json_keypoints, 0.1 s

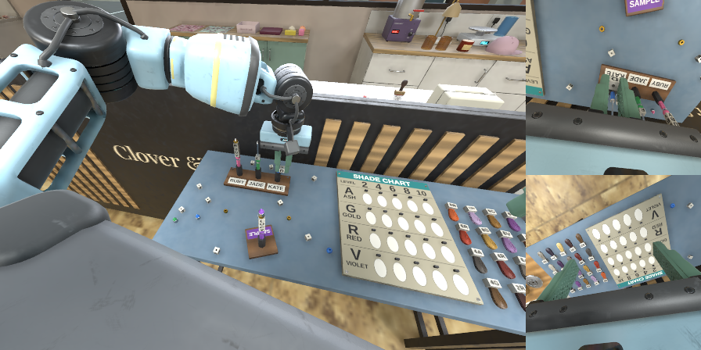R 399 -280 1180, 0 0 -100, 0 100 0, 110. L 507 123 1020, -1 0 -100, -18 98 0, 14. Base. Head 22 47. Camera 146 30 1387, 63 26 -73, 38 -92 0
{"right": {"points": [398.3, -279.6, 1299.8, 398.8, -345.0, 1180.0, 399.0, -215.0, 1179.6]}, "left": {"points": [507.2, 122.8, 1139.7, 503.4, 139.1, 1019.7, 509.6, 106.0, 1019.7]}, "base": [0.0, 0.0, 0.000], "head": [0.392, 0.825]}

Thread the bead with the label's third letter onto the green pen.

{"right": {"points": [398.6, -279.7, 1299.9, 399.0, -345.2, 1180.2, 399.3, -215.2, 1179.7]}, "left": {"points": [531.5, 160.4, 1159.0, 528.3, 175.1, 1039.0, 534.4, 146.0, 1039.0]}}
